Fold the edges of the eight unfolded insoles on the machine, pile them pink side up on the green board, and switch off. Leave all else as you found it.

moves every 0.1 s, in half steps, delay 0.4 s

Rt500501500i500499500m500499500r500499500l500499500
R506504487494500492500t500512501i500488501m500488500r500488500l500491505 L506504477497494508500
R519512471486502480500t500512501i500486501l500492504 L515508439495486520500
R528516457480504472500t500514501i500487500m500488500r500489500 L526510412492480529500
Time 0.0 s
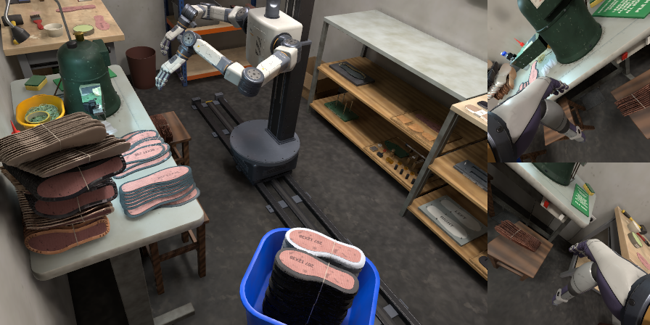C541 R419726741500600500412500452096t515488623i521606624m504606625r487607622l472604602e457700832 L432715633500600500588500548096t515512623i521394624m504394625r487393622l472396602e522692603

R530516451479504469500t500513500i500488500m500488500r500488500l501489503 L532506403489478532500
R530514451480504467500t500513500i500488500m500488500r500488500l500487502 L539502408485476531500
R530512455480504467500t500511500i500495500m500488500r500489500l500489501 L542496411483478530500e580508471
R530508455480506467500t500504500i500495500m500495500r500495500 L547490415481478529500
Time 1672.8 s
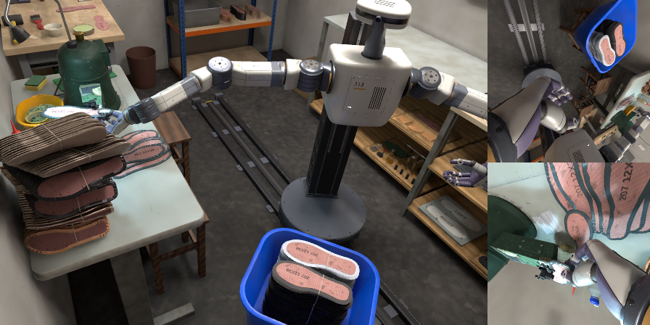C541 R384699537406489533488599498000t516538625i521551626m504553624r487548621l472549610e491668571 L689697484408501538506402517040t515481624i521426626m504426625r488425621l472424609e767682547

R523500508500494500500
R528502512499486497500
R529500519500482500500
R529502519500484500500t502517493i499494497
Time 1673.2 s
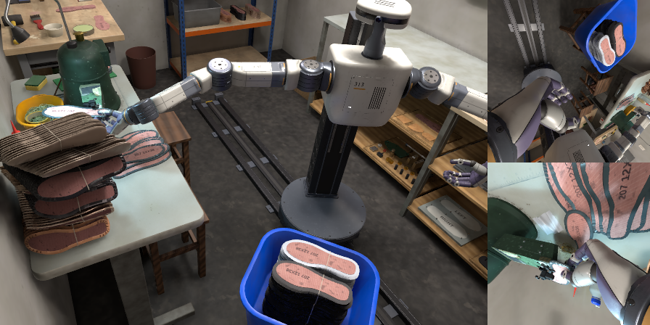C541 R385699537407490535488599499000t516538625i521551626m504553624r487548621l472549610e491668570 L689697484408501538506402517040t515481624i521426626m504426625r488425621l472424609e767682547

R527502520500484500500e508498568 Le499500502
R528502518500482500500
R526502522500480500500
R528502524500478500500
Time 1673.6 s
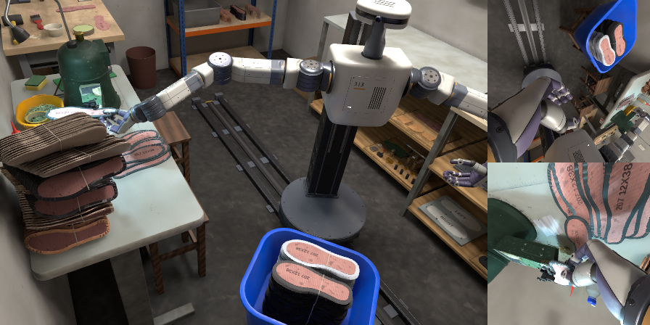C541 R390699539405490528489599498000t516538625i521551626m504553624r487548621l472549610e491666581 L689697484408501538506402517040t515481624i521426626m504426625r488425621l472424609e767682547

R525500526500480500500
R524502521500482500500
R514500513
hold
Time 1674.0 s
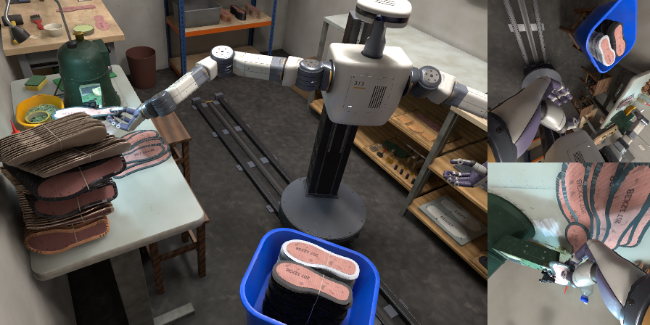C541 R395700542402490516489599496000t515537624i521551626m504553624r487548621l472549610e493665595 L689697484408501538506402517040t515481624i521426626m504426625r488425621l472424609e767682547

hold
hold
hold
hold
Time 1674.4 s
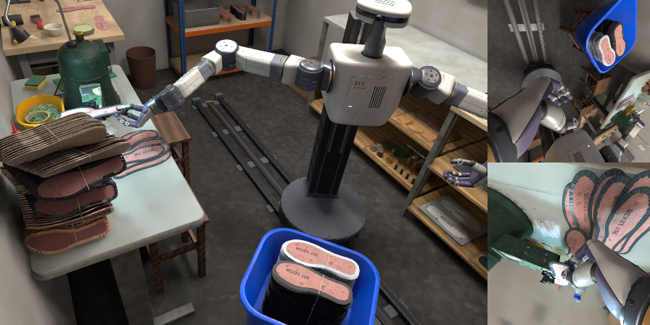C541 R399700546401490504490599495000t515537624i521550625m504552624r487548621l472549610e496664606 L689697484408501538506402517040t515481624i521426626m504426625r488425621l472424609e767682547

hold
hold
hold
hold
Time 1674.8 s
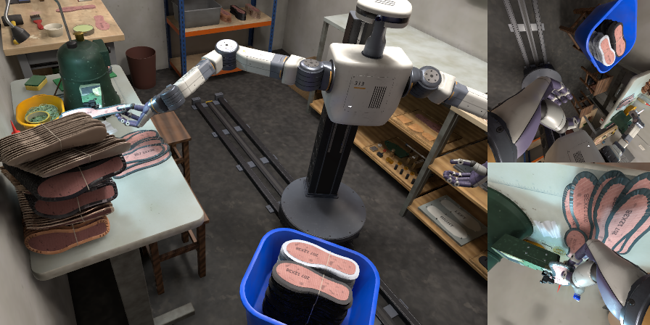C541 R400700546401490504490599495000t515537624i521550625m504552624r487548621l472549610e496664606 L689697484408501538506402517040t515481624i521426626m504426625r488425621l472424609e767682547

hold
R499500504500496500500
R497500508500494500500
R496500511500494500500
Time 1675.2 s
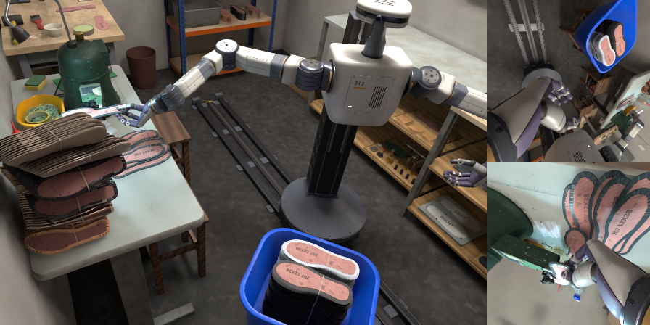C541 R399700546401490504489599495000t515537624i521550625m504552624r487548621l472549610e496664606 L689697484408501538506402517040t515481624i521426626m504426625r488425621l472424609e767682547

R498500512500494500500
R507500509
R516500508
R521500505
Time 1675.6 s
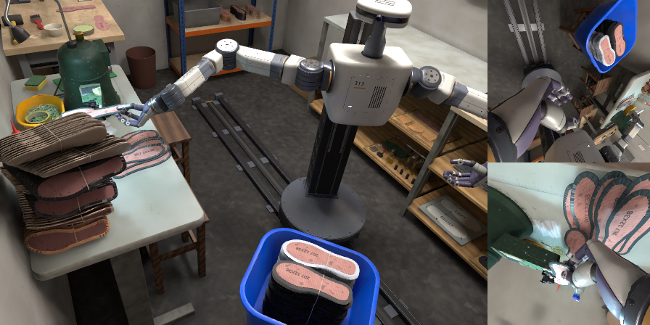C541 R399699547401490502490599495000t515537624i521550625m504552624r487548621l472549610e497664607 L689697484408501538506402517040t515481624i521426626m504426625r488425621l472424609e767682547

R525500502500502500500
R524498498500506500500
R523500495500510500500
R527500490500512500500
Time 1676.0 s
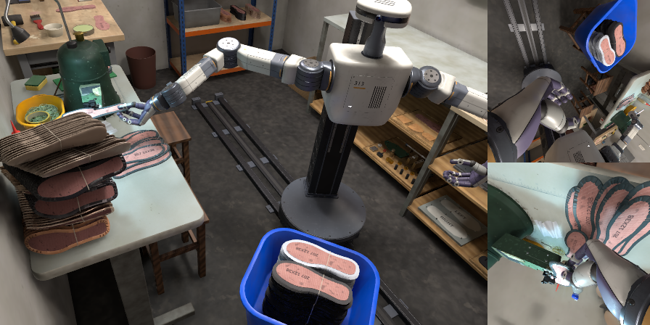C541 R400699548401490500490599494000t515537624i521550625m504552624r487548621l472549610e498664610 L689697484408501538506402517040t515481624i521426626m504426625r488425621l472424609e767682547

R529500489500512500500
R521500488500514500500
R520502486500514500500
R517500487500514500500
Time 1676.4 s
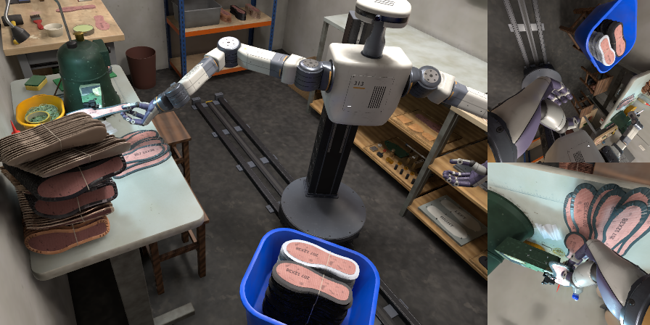C541 R404700549401490503490599495000t515537624i521551626m504552624r487548621l472549610e498663611 L689697484408501538506402517040t515481624i521426626m504426625r488425621l472424609e767682547

R518500485500514500500
R512498491
R506500496
hold
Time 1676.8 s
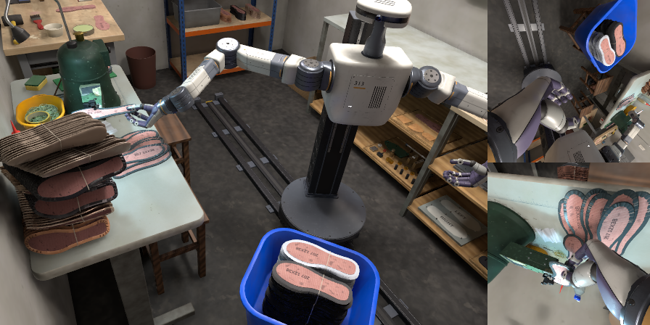C541 R409700547401490512489599496000t515537624i521551626m504553624r487548621l472549610e497664608 L689697484408501538506402517040t515481624i521426626m504426625r488425621l472424609e767682547

hold
R500500500
hold
hold
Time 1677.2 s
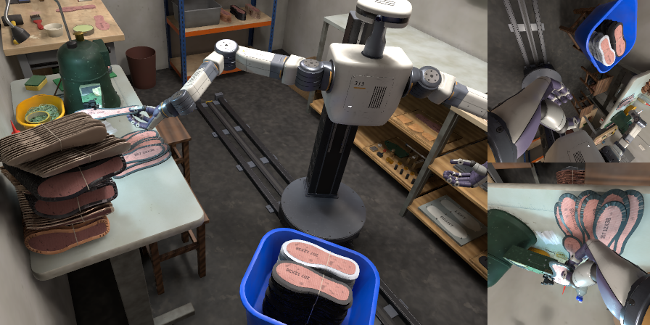C541 R411700545402490518489599496000t515537624i521551626m504553624r487548621l472549610e496664604 L689697484408501538506402517040t515481624i521426626m504426625r488425621l472424609e767682547

hold
hold
hold
hold
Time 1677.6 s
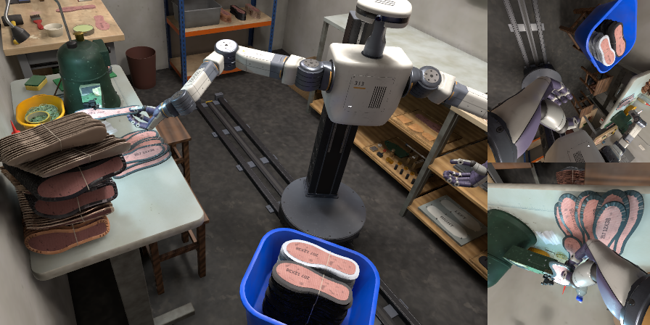C541 R411700545402490518489599496000t515537624i521551626m504553624r487548621l472549610e496664605 L689697484408501538506402517040t515481624i521426626m504426625r488425621l472424609e767682547

R501500492500510500500
R502502482502518501500
R505502474502522501500
R506502477500522500500
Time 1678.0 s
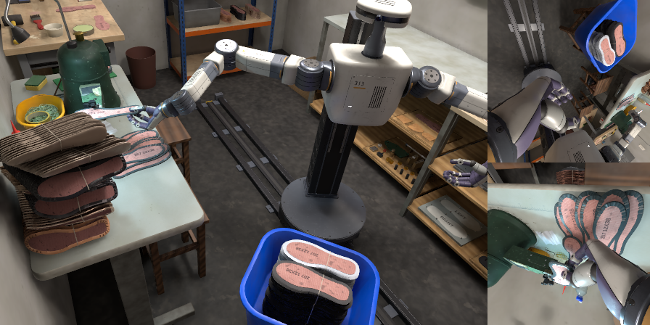C541 R411700545402490518489599496000t515537624i521551626m504553624r487548621l472549610e496664605 L689697484408501538506402517040t515481624i521426626m504426625r488425621l472424609e767682547

R509500486500516500500
R515502495
R515500501500504500500
R517500500500504500500
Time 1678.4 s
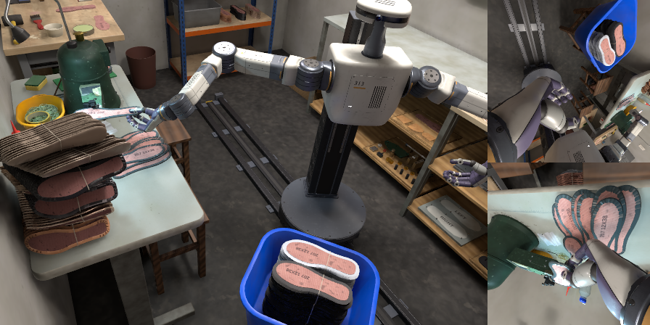C541 R412700543404490527489599498000t515537624i521551626m504553624r487548621l472549610e494664598 L689697484408501538506402517040t515481624i521426626m504426625r488425621l472424609e767682547

R514500496500506500500
R517502493500506500500i500496498m500498499
R514500496500506500500
R516500497500504500500
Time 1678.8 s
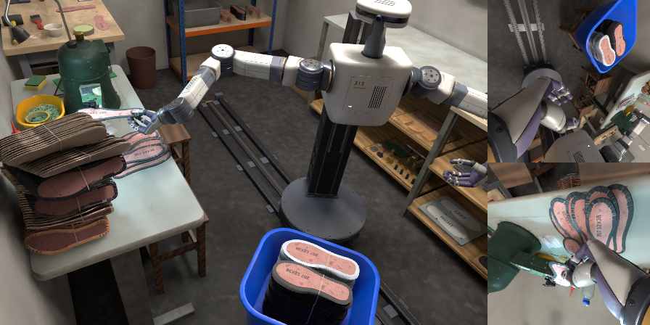C541 R414700541406490534489599499000t515537624i521551626m504552624r487548621l472549610e493664594 L689697484408501538506402517040t515481624i521426626m504426625r488425621l472424609e767682547

R515500501
R516500503e500506511
R514500509
R516500510500498500500
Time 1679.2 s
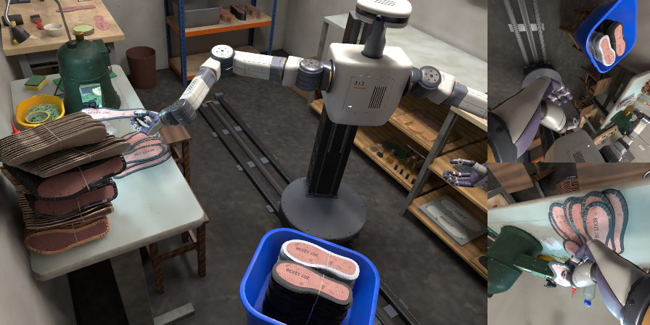C541 R417700541408490538489599499000t515537624i521551626m504553624r487548621l472549610e492664592 L689697484408501538506402517040t515481624i521426626m504426625r488425621l472424609e767682547

R515500512
R515498512499498502500
R514500509500498500500
R513500506
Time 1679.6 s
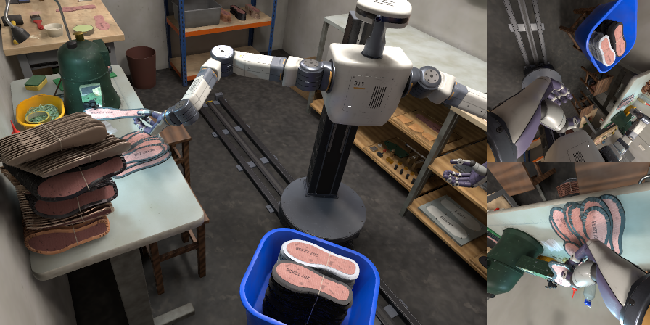C541 R420700541408490538489599499000t515537624i521551626m504553624r487548621l472549610e493665594 L689697484408501538506402517040t515481624i521426626m504426625r488425621l472424609e767682547

R513502505
R513500506
R514500509500498500500
R514498507
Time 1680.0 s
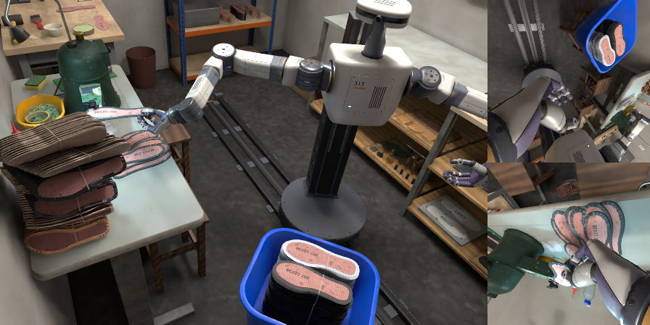C541 R423700544407490536489599499000t515537624i521551626m504553624r487548621l472549610e494665598 L689697484408501538506402517040t515481624i521426626m504426625r488425621l472424609e767682547

R516500503500500500500
R513500498500504500500
R513502498500506500500
R511500500
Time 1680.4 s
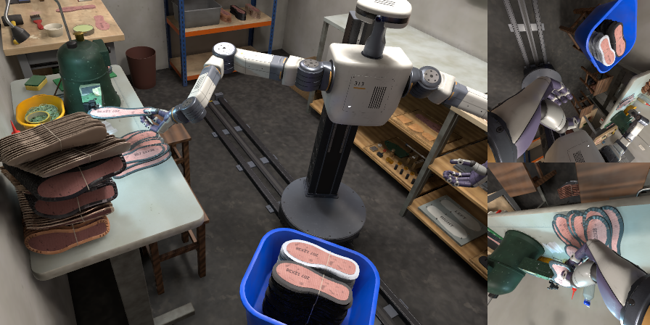C541 R425700545407490536489599499000t515537624i521551626m504553624r487548621l472549610e494665600 L689697484408501538506402517040t515481624i521426626m504426625r488425621l472424609e767682547

R508500501
hold
hold
hold
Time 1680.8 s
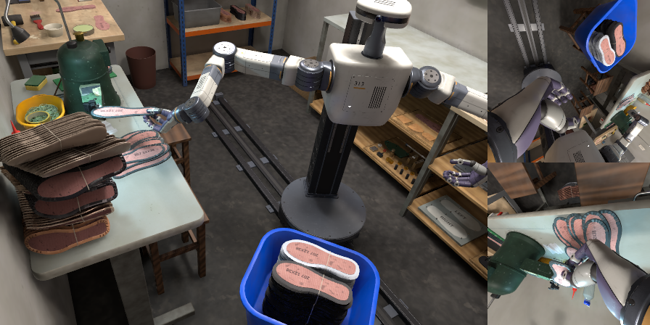C541 R427700545408490537489599499000t515538624i521551626m504553624r487548621l472549610e494664600 L689697484408501538506402517040t515481624i521426626m504426625r488425621l472424609e767682547

hold
hold
R516500491
R533500480500502500500
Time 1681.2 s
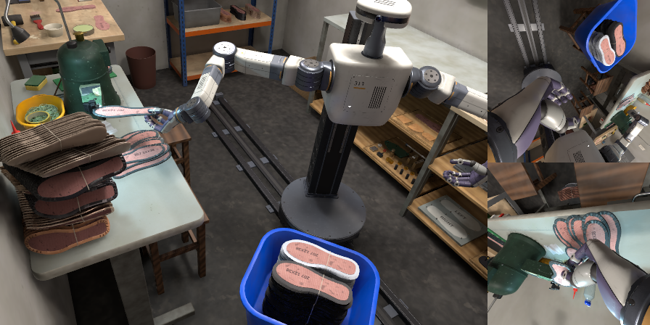C541 R428700545408490538489599499000t515538624i521551626m504553624r487548621l472549610e494664600 L689697484408501538506402517040t515481624i521426626m504426625r488425621l472424609e767682547

R546496476
R552490480
R560484485e498506495
R567480485501496503500e500502494
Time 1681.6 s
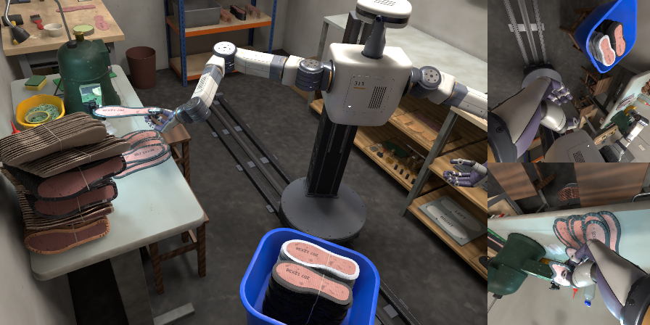C541 R429700545408490538489599499000t515538624i521551626m504553624r487548621l472549610e494664600 L689697484408501538506402517040t515481624i521426626m504426625r488425621l472424609e767682547

R558482478502486501500e502488501
R543488468503476499500e501486503
R525496458503462497500t503517494i499494497m500496498
R514504448505450498500
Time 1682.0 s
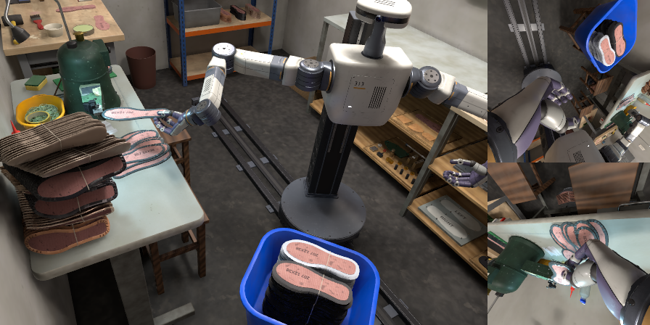C541 R440698541408490538489599499000t515538624i521551626m504554624r487548621l472549610e494665598 L689697484408501538506402517040t515481624i521426626m504426625r488425621l472424609e767682547

R515506444507444498500
R520506441508444496500
R529506442508444496500
R537506443507444498500e508498530
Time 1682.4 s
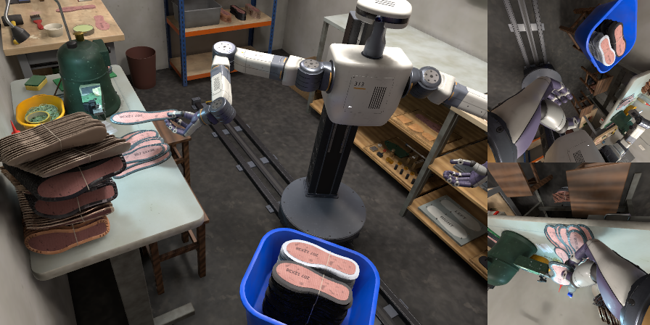C541 R449696532402491519490600499000t515538624i521551626m504553624r487548621l472549610e494662600 L689697484408501538506402517040t515481624i521426626m504426625r488425621l472424609e767682547

R545506444506442500500
R552506448506442500500
R559508451506442500500
R565506453506444500500
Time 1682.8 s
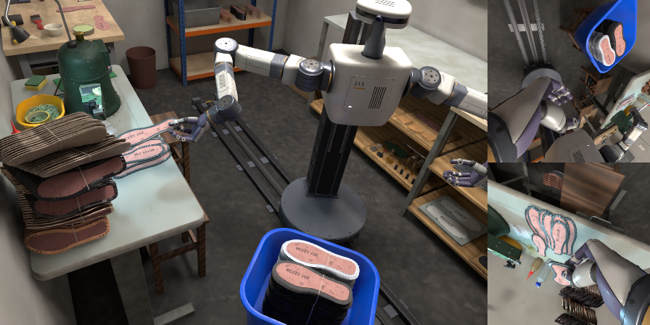C541 R454697519402493480492600501000t515538624i521551626m504553624r487548621l472549610e496661604 L689697484408501538506402517040t515481624i521426626m504426625r488425621l472424609e767682547

R572506457506444500500e512502525
R579506462508444503500
R585506468507442505500
R588506471505442504500
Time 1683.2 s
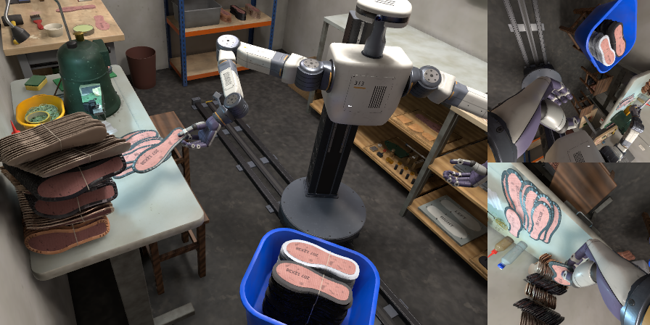C541 R465699507418494443492600502000t515538624i521551626m504553624r487548621l472549610e498659609 L689697484408501538506402517040t515481624i521426626m504426625r488425621l472424609e767681547

R595506478505442504500
R591506483505446504500
R558504493503466503500
R524502498
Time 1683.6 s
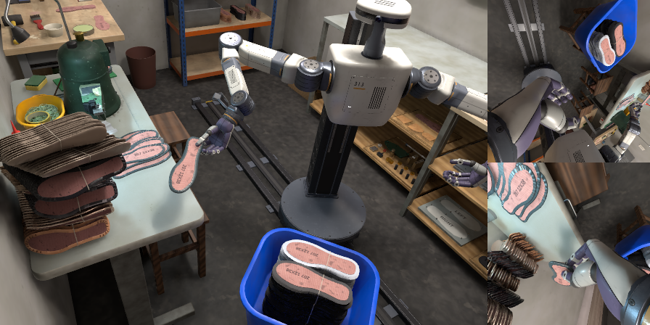C541 R480700499441496419489599503000t515538624i521551626m504553624r487548621l472549610e500659613 L689697484408501538506402517040t515481624i521426626m504426625r488425621l472424609e767682547

hold
hold
hold
hold
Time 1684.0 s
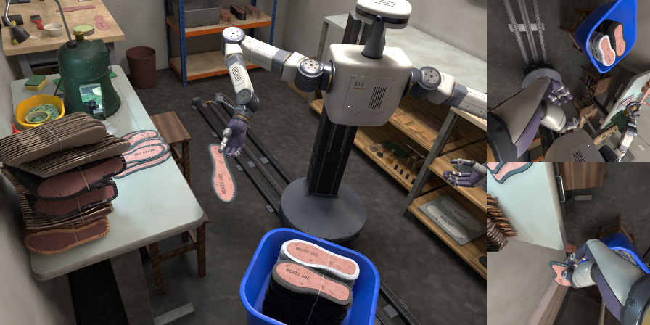C541 R498701495472498404486599502000t515538624i521551626m504553624r487548621l472549610e502655616 L689697484408501538506402517040t515481624i521426626m504426625r488425621l472424609e767682547

hold
hold
hold
hold
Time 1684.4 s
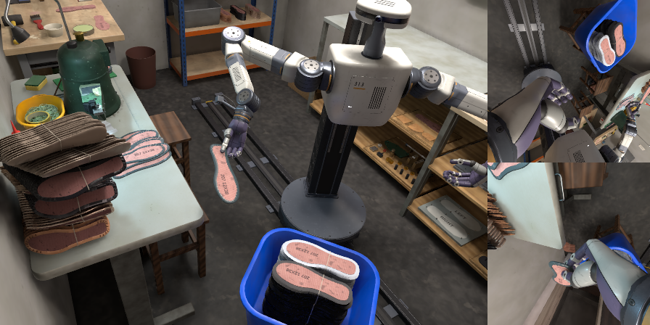C541 R498701495473498404486599502000t515538624i521551626m504553624r487548621l472549610e502655616 L689697484408501538506402517040t515481624i521426626m504426625r488425621l472424609e767682547

hold
hold
hold
hold
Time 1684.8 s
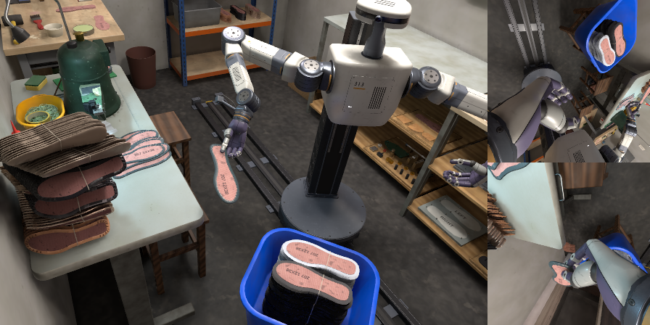C541 R498701495473498404486599502000t515538624i521551626m504553624r487548621l472549610e502655616 L689697484408501538506402517040t515481624i521426626m504426625r488425621l472424609e767682547

hold
hold
hold
hold
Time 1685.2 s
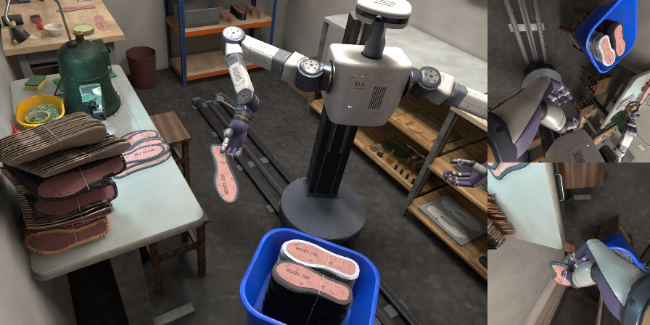C541 R498701495473498404486599502000t515538624i521551626m504553624r487548621l472549610e502655616 L689697484408501538506402517040t515481624i521426626m504426625r488425621l472424609e767682547

hold
hold
hold
hold
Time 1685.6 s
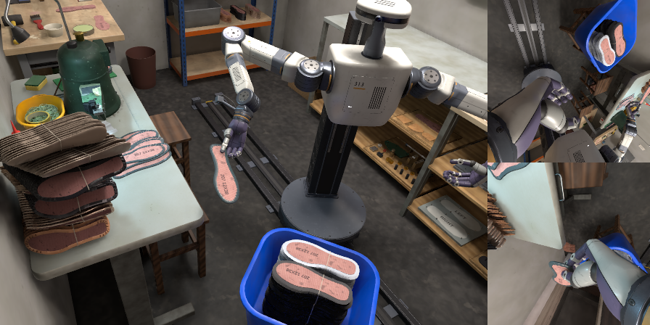C541 R498701495473498404486599502000t515538624i521551626m504553624r487548621l472549610e502655616 L689697484408501538506402517040t515481624i521426626m504426625r488425621l472424609e767682547

hold
hold
hold
hold
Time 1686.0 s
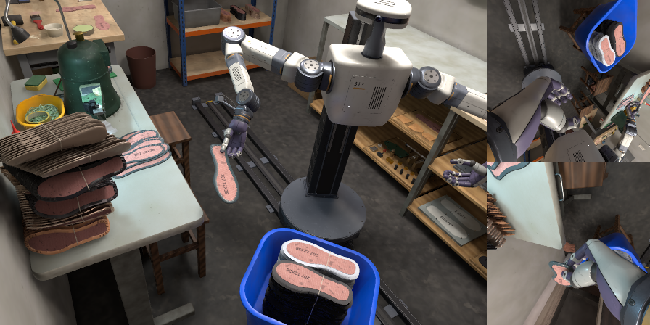C541 R498701495473498404486599502000t515538624i521551626m504553624r487548621l472549610e502655616 L689697484408501538506402517040t515481624i521426626m504426625r488425621l472424609e767682547

hold
hold
hold
B499500499
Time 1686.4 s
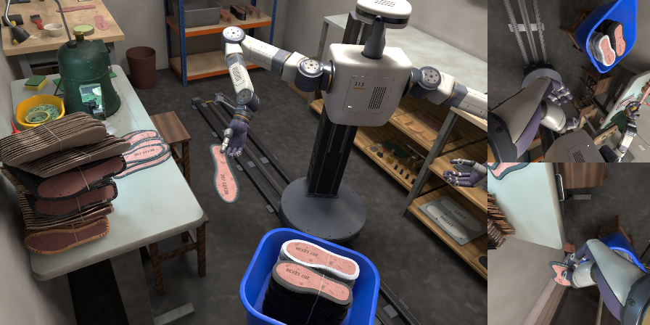C541 R498701495473498404486599502000t515538624i521551626m504553624r487548621l472549610e502655616 L689697484408501538506402517040t515481624i521426626m504426625r488425621l472424609e767682547

B494497494
R500498500 B487493487
B480489480
B473485473
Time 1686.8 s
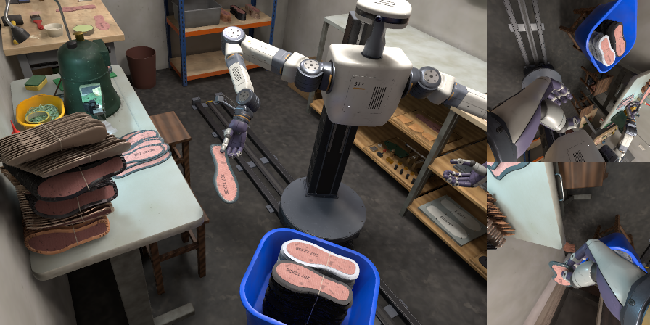C541 R498701495473498404486599502000t515538624i521551626m504553624r487548621l472549610e502655616 L689697484408501538506402517040t515481624i521426626m504426625r488425621l472424609e767682547

B466480466
B461476461
B456472456
B452467451
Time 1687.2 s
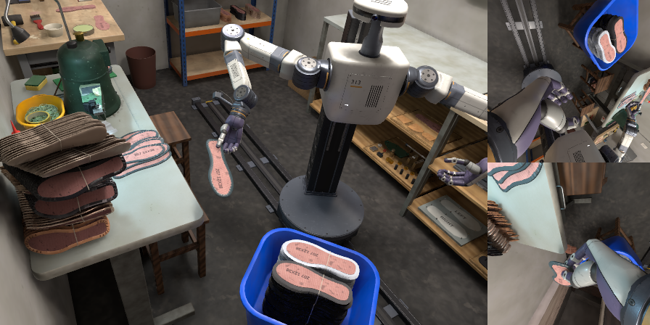C541 R491701507469498405486599502000t515538624i521551626m504553624r487548621l472549610e499655631 L682697487409500542507402517040t515481624i521426626m504426625r488425621l472424609e760682547

B451462448
B449458445
B448455442
B448451440
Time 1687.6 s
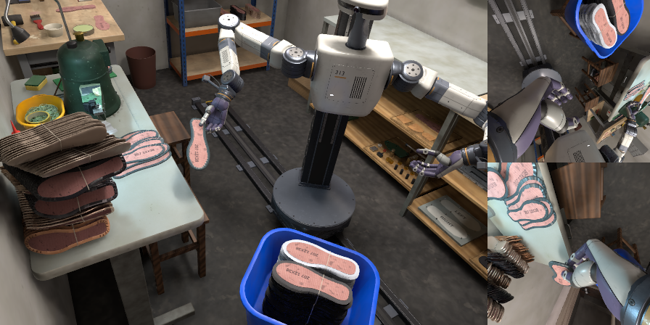C541 R474701537459498409486599504000t515538624i521551626m504553624r487548621l472549610e495655656 L662697498414500552509402516040t515481624i521426626m504426625r488425621l472424609e747682549

B450448441
B453446441
B457446442
B461447445
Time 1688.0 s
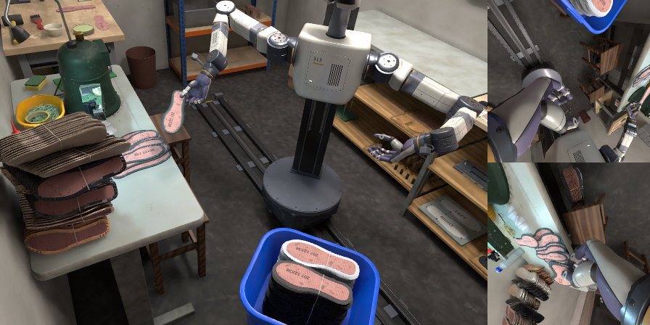C541 R447701594443498418487599506000t515538624i521551626m504553624r487548621l472549610e490655713 L624697520425500567512402514040t515481624i521426626m504426625r488425621l472424609e714682555

B465448448
B470451451
B476456456
B479460460
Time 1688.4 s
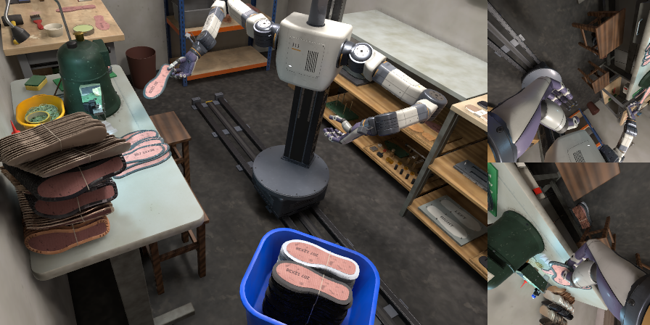C541 R427701649430498429488599508000t515538624i521551626m504553624r487548621l472549610e489655757 L588697546438501578514402512040t515481624i521426626m504426625r488425621l472424609e683682564

B483466467
R502498501500500500500 B488473474
B492479480
B495487487
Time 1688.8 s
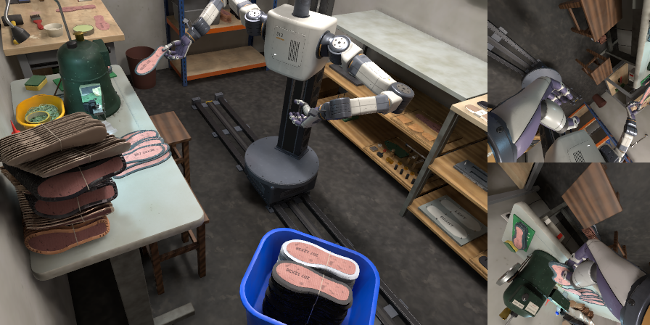C541 R416701689421498438489599510000t515538624i521551626m504553624r487548621l472549610e490655783 L563696566448501586515402510040t515481624i521426626m504426625r488425621l472424609e663682571

hold
hold
hold
hold
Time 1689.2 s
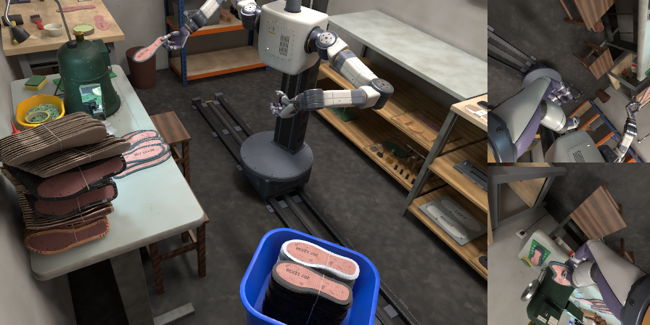C541 R409701716416498445491599511000t515538624i521551626m504553624r487548621l472549610e492655805 L545697581456501590516402509040t515481624i521426626m504426625r488425621l472424609e645682577

hold
hold
hold
R501500498
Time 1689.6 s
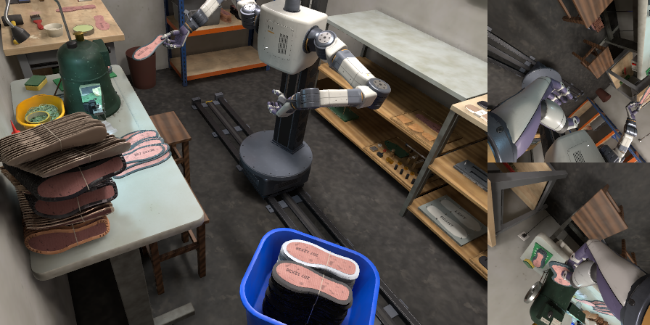C541 R410701717416498446490599511000t515538624i521551626m504553624r487548621l472549610e492655805 L545697581456500590516402508040t515481624i521426626m504426625r488425621l472424609e645682577

hold
hold
hold
hold
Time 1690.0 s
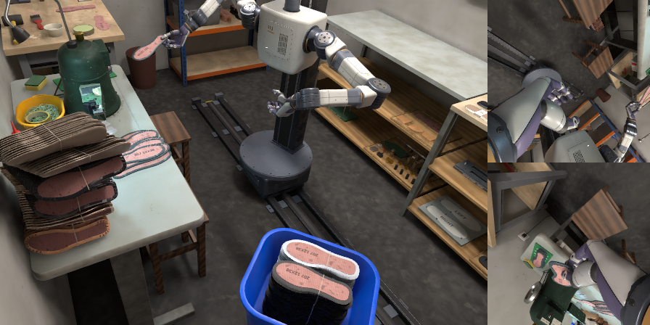C541 R410701717416498446490599511000t515538624i521551626m504553624r487548621l472549610e492655805 L545697581456501590516402508040t515481624i521426626m504426625r488425621l472424609e645682577

hold
hold
hold
hold
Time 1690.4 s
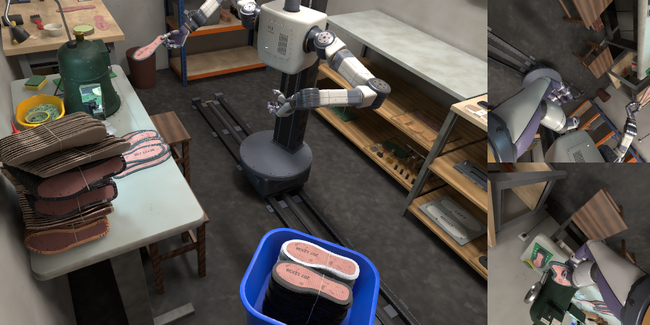C541 R410701717416498446491599511000t515538624i521551626m504553624r487548621l472549610e492655805 L545697581456501590516402508040t515481624i521426626m504426625r488425621l472424609e645682577

hold
hold
hold
hold
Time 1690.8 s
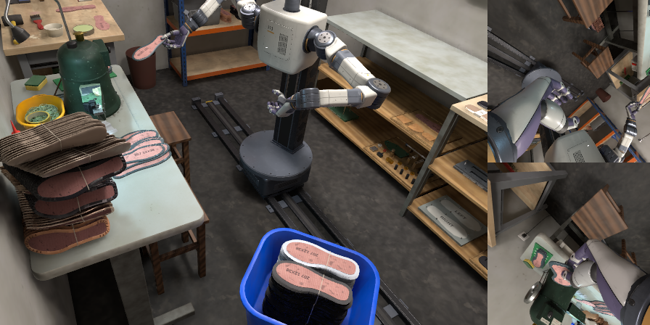C541 R410701717416498446491599511000t515538624i521551626m504553624r487548621l472549610e492655805 L545697581456501590516402508040t515481624i521426626m504426625r488425621l472424609e645682577

hold
hold
hold
hold
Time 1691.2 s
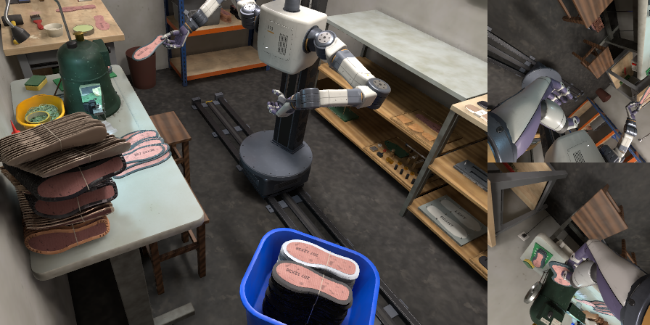C541 R410701717416498446491599511000t515538624i521551626m504553624r487548621l472549610e492655805 L545697581456501590516402508040t515481624i521426626m504426625r488425621l472424609e645682577

hold
hold
hold
hold
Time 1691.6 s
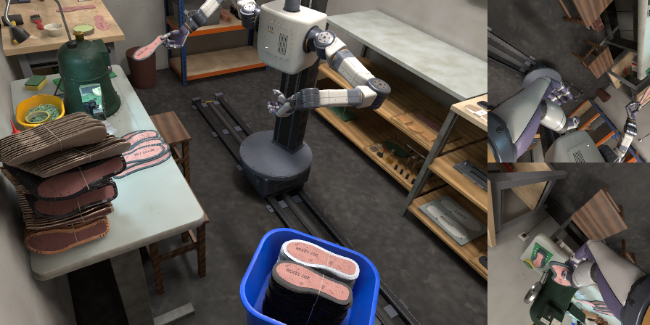C541 R410701717416498446491599511000t515538624i521551626m504553624r487548621l472549610e492655805 L545697581456501590516402508040t515481624i521426626m504426625r488425621l472424609e645682577

hold
hold
hold
hold
